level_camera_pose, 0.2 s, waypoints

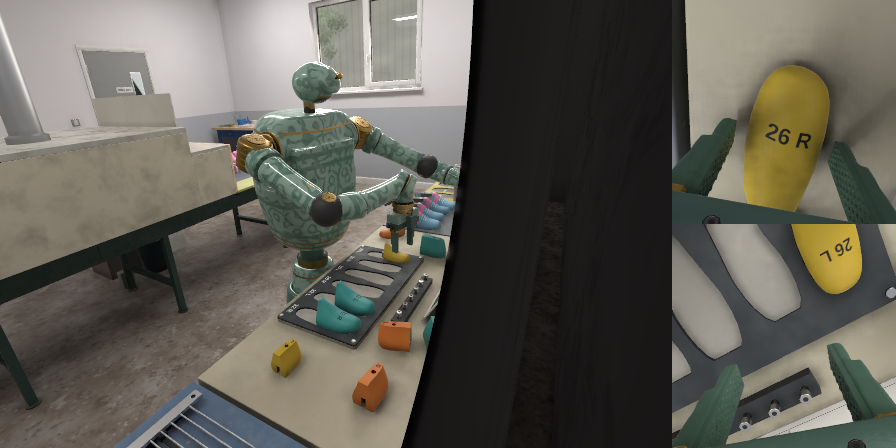R 192 508 1057, 0 100 0, 74 0 67, 67. L 551 602 1202, -1 100 0, -60 0 -80, 73. Base. Camera 625, -2 37 93, 100 6 0
R548627514500600500574500567067 L638651551499600500440500420073 B500500500

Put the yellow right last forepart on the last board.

L638651551500600500439500420069
